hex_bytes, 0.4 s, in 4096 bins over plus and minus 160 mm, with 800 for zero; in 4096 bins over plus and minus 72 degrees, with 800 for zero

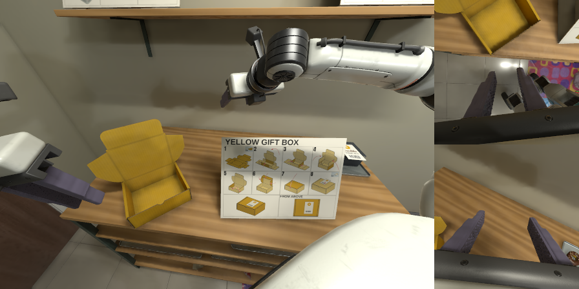R 64 199 478, -19 62 76, 97 -2 26, 81. L -269 275 163, 17 96 23, 98 -19 8, 39. Base. Head -29 39. Camera 1376, 0 63 78, 100 0 0

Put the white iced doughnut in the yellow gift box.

682D819947F47527E55E3800800800800800800B21800800800800800
